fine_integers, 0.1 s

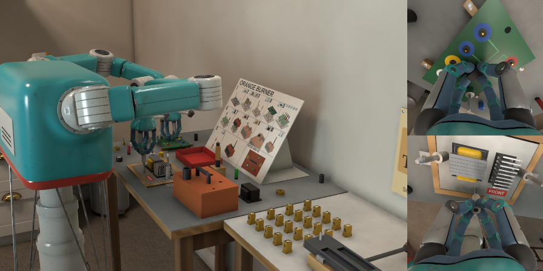R 299 0 88, -2 1 -100, -65 -76 0, 8, tips 0 -8 123, 11 0 123, 0 12 123, -10 0 123. L 528 244 29, 0 -1 -100, -9 -100 1, 18, tips 0 13 123, 10 0 123, 0 -18 123, -11 0 123. Base. Camera -359 -1467 638, 50 82 -30, 86 -52 0
29904,-13,8845,-29449,10804,328,753,0,-849,12329,1081,0,12276,0,1244,12325,-1027,0,12337,52821,24371,2942,31294,-1459,47,1790,0,1328,12265,1030,0,12323,0,-1802,12267,-1099,0,12262,0,0,0

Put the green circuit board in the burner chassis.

29921,39,7670,-29451,10805,332,0,-200,1150,11029,-1428,0,10520,-400,-1653,10323,1963,0,10137,52835,24331,2983,31295,-1457,48,301,0,-550,11116,-1799,0,10204,0,907,10611,1444,0,10421,1,-1,4
